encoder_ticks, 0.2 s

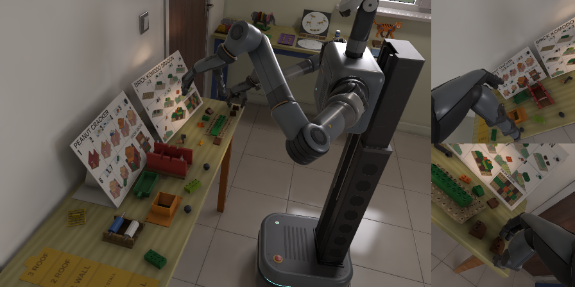R joints -23 66 -13 122 23 -45 48, 446 -382 23, 1 0 -100, 100 -7 1, 46, tips 16 16 123, 26 78 124, 6 78 124, -13 40 67. L joints 51 74 -17 124 72 -98 51, 543 246 423, 0 0 -100, -100 0 0, 96, tips 17 13 122, 29 -106 123, 6 -107 125, -18 -107 121. Torso joints 656. Camera 424 1286 977, 5 -81 -59, -99 -12 7
1787,2798,1901,3439,2315,1538,2594,46,16,16,123,26,78,124,6,78,124,-13,40,67,2634,2885,1856,3454,2870,935,2630,96,17,13,122,29,-106,123,6,-107,125,-18,-107,121,656

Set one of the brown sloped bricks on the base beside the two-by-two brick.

1789,2795,1899,3436,2312,1540,2593,46,16,16,123,27,78,124,6,78,124,-13,41,66,2634,2885,1856,3454,2870,935,2630,96,17,13,122,29,-106,123,6,-107,125,-18,-107,121,656
